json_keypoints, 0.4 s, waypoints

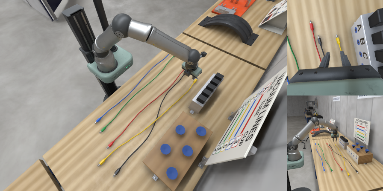R 617 253 102, 4 33 -94, 99 -12 0, 34. Base. Camera 793 -344 822, -37 34 -86, 74 67 -6
{"arm": {"points": [612.8, 214.0, 215.7, 590.5, 256.5, 102.4, 644.5, 249.8, 102.3]}, "base": [0.0, 0.0, 0.000]}

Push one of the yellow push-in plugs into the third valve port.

{"arm": {"points": [645.2, 258.8, 173.2, 613.8, 301.8, 62.3, 668.0, 306.5, 62.1]}}
